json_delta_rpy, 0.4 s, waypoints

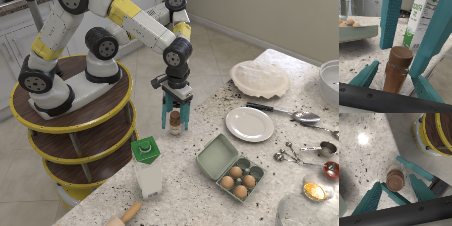R 584 103 102, 0 0 -100, -99 13 0, 64. L 588 92 48, 58 -74 -34, -79 -61 0, 75. Camera 1040 -435 801, -48 53 -70, 74 67 0

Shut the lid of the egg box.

{"right": {"position": {"x": 0.5, "y": -0.1, "z": 33.3}, "rotation": {"roll": 0.2, "pitch": -0.3, "yaw": 15.6}}, "left": {"position": {"x": -22.4, "y": 43.8, "z": 25.3}}}
